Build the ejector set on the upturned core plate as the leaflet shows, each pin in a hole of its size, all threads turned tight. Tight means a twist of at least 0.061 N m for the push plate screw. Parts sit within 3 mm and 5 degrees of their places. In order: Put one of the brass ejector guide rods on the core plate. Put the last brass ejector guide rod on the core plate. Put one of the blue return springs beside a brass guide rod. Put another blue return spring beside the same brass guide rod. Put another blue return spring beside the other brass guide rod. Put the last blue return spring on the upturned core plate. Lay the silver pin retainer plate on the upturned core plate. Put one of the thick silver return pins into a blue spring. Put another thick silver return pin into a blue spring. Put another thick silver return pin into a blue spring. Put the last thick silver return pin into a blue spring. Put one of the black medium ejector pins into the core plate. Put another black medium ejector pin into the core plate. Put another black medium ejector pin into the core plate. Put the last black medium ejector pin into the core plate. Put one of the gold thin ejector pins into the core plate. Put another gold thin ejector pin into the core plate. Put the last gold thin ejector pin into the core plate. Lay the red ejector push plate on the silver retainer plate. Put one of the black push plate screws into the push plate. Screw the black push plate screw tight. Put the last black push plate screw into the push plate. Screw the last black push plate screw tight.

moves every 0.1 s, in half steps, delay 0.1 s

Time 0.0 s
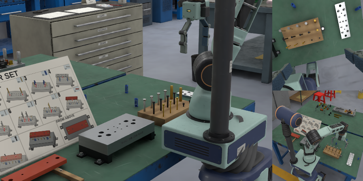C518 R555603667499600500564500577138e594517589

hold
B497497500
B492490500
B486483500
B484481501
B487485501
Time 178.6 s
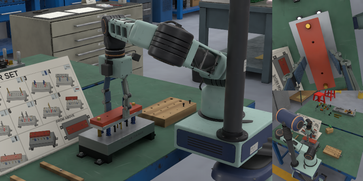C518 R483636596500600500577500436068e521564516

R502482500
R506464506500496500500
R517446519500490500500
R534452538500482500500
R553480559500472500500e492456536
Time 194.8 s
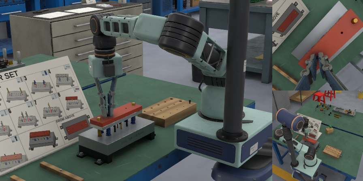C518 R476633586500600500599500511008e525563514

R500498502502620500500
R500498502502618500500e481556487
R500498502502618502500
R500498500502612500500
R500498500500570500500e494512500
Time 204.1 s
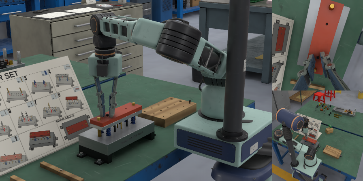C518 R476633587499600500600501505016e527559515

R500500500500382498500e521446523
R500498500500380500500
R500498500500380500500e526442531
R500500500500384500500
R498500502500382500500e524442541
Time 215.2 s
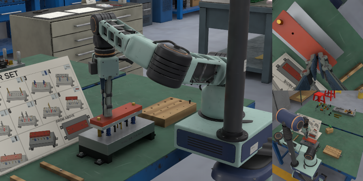C518 R476633587500600500548500412009e521574512

R502502500500382500500
R502500500500382500500e522450509
R502500500500380498500
R500500500500382500500e521446515
R498500500500382500500
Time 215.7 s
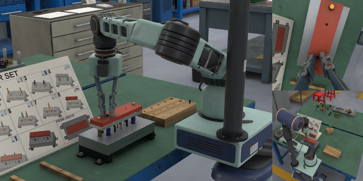C518 R476633587500600500600500505016e527560515

R500500500500382500500e523444523
R500500500500382500500
R500500500500382500500e527444529
R500500500500382498500
R500500500502382500500e524442539
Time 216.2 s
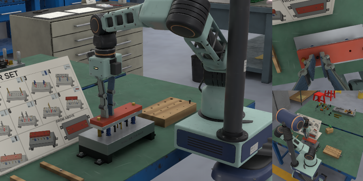C518 R476633587500600499539500592016e533544523

R500500500500380500500
R502500500500382500492e525444549
R500500500500382500500
R500500500502398500500e518462541
R498500500502482500500e498506492
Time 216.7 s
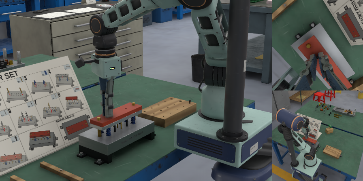C518 R476633587500600500438500578008e539529536

R498500500502570500500e482542453
R498500500500612500500e475560443
R498500500500620502500
R500500502500622502500e475564449
R500500502502620500500
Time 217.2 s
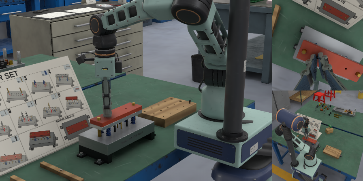C518 R476633587500600499522501598007e534543524

R498500502502620500500e472564460
R500500502500620500500
R500500502500620502500e475562473
R500500502502618500500
R500502500502618500500e475562481
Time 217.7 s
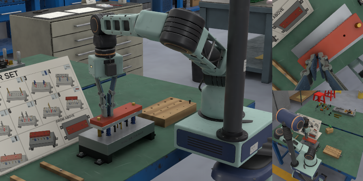C518 R476633587500600500598500522007e527559515

R500502502500618500500
R500502502500618500500e477558485
R500502500502618500497
R500502500502620500500e480556491
R500502500500610500500
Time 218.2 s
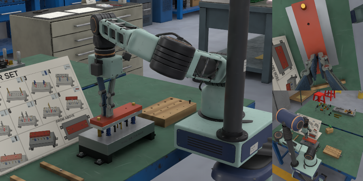C518 R476633587500600500561500421007e521574512

R500502500500568500500
hold
hold
hold
R500502500500450500510e506488500
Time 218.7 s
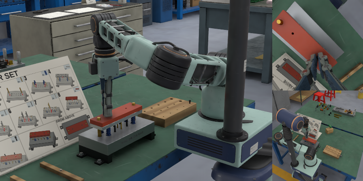C518 R476633587500600500535500406006e520577512

R500502500500400500500
R500502500500382500500e520454505
R502502500500380498500
R502500500500382500500e522448509
R500500500500380500500
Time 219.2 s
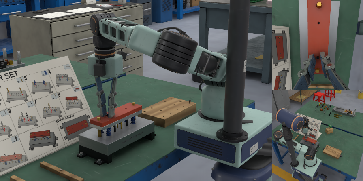C518 R476633587500600500598500482016e524565514

R500500500500380500500e523446515
R500500500500382500500
R500500500500384500500e525444523
R500500500500382500500
R500500500502382500500e525444529
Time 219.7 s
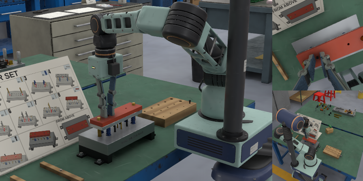C518 R476633587500600499558501581016e531549520

R500500500502382500500
R500500500500382498500e524442541
R500500500500382498491
R500500500500380500500e525444551
R500500500500398500500
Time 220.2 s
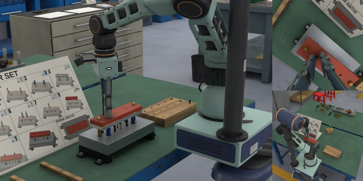C518 R476633587500600499452501588008e538533532

R500500502502482500500
R500500502500570500500e486536461
R500500500500612500500
R500500500502622500500e475564445
R500500500502620500500e475566449
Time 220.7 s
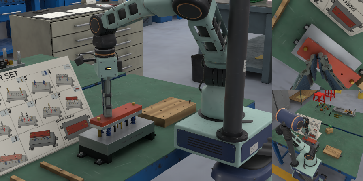C518 R476633587500600500500500600007e535540526

R500500502502620502500
R500500502500620502500e474564463
R500500502500620500500
R500502502500618500500e473562473
R500502502502618500500
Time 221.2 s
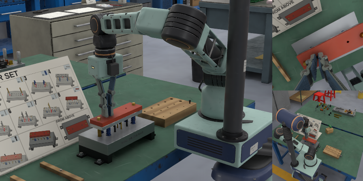C518 R476633587500600499590501543007e528557516

R500502502502620500500e475562479
R500502502500618500500
R500502502500618500500e477558487
R500502500502618500500
R500502500502620500500e480556491
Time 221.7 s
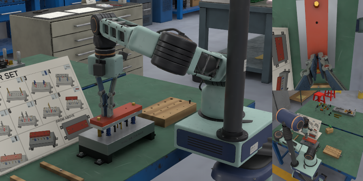C518 R476633587500600500578500437007e522572512

R500502500500612500500e486536495
R500502500500568500500
R500502500500524500500
hold
hold
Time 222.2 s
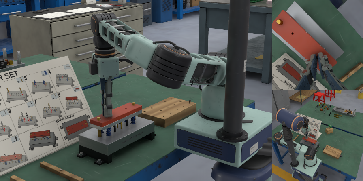C518 R476633587500600500534500406007e520577512

R500502500500448500509
R500502500500398500500
R500502500500380498500e522448507
R502500500500382498500
R500500500500382500500e521450511
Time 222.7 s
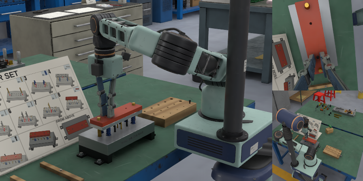C518 R476633587500600500592500462016e524565514

R500502500500382500500
R500500500500380500500e525446515
R500500498500382500500
R500500500500382500500e525442525
R500500500500380498500
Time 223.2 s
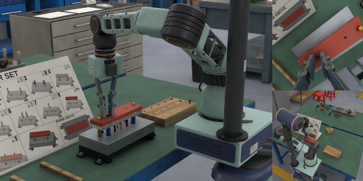C518 R476633587500600500575501566016e530550519

R500500500500380500500e526442535
R500500500500382500500
R502500500500382500500e526442543
R500500500500392500500
R500500500502430500500
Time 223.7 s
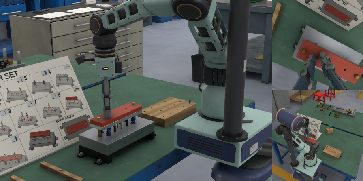C518 R476633587500600499475501597016e537534531

hold
R498500498500498500500
hold
R500500500500500500500
R500500500500500500484
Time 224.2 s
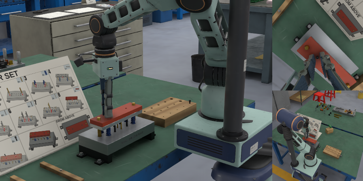C518 R476633587500600500465500594016e538533533

hold
hold
hold
hold
hold
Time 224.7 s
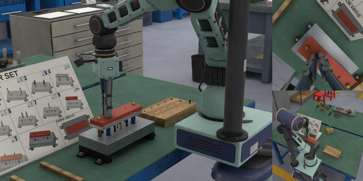C518 R476633587500600500465500594006e538532533

R500500502500506500500
R500500502500534500500e493520480
R500500502502564500500
R500500500502576500500
R500500502502580500500e484542463
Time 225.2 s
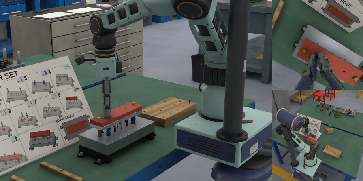C518 R476633587500600500503500600006e536538528

R500500502500580500500
R500500502500578500500e482544469
R500500500502568500500
R500500500502558500500
R500500500500498500500
